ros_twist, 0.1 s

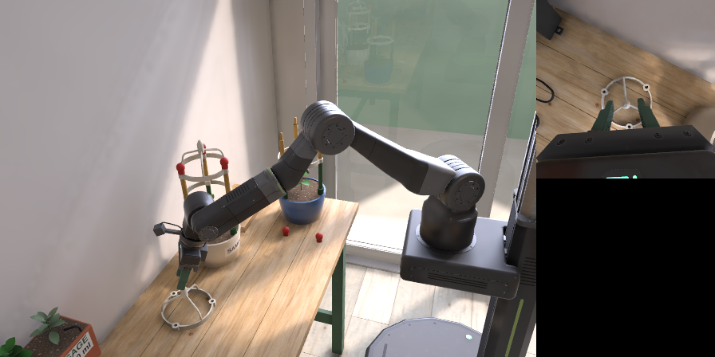R 713 388 116, 31 19 -93, 51 -86 0, 42. Base. Camera 110 1185 988, 33 -79 -52, -94 -34 -7

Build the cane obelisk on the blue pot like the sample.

twist: {linear: {x: 0.000, y: 0.004, z: -0.087}, angular: {x: 0.00, y: 0.00, z: 0.00}}
gripper: {position: 0.042}
cmd_vel: {linear: {x: 0.000, y: 0.000}, angular: {z: 0.00}}
